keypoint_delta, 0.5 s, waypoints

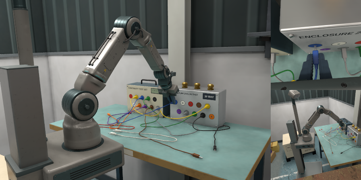R 209 323 1348, 33 84 42, 79 1 -62, 11. Base. Camera 450, -1 18 98, 100 4 0

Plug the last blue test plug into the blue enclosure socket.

R514500515508500495492500509 B500500500
